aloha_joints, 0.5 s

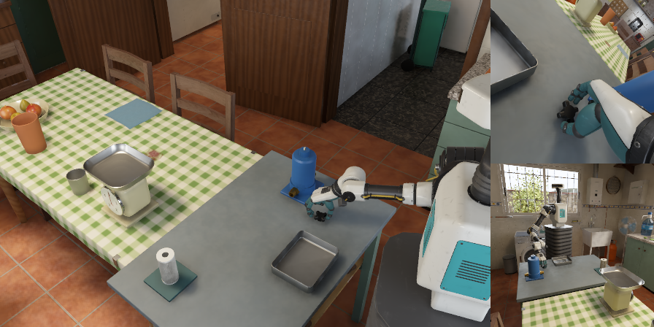R joints -12 39 90 39 -41 -1, 383 -457 23, 0 0 -100, 100 0 0, 47, tips 15 16 125, 24 78 125, 7 78 125, -10 40 66, -21 39 60. Torso joints 452. Base. Camera 185 755 1258, 29 -72 -63, -94 -35 -3
[-0.202, 0.672, 1.565, 0.675, -0.718, -0.010, 0.49, 0.015, 0.016, 0.125, 0.024, 0.078, 0.125, 0.007, 0.078, 0.125, -0.010, 0.040, 0.066, -0.021, 0.039, 0.060, 0.452, 0.000, 0.000, 0.000]

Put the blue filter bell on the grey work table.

[-0.324, 0.959, 1.825, 0.678, -0.785, 0.371, 0.65, 0.015, 0.008, 0.125, 0.024, 0.086, 0.125, 0.007, 0.086, 0.125, -0.010, 0.040, 0.065, -0.021, 0.039, 0.060, 0.452, 0.000, 0.000, 0.000]
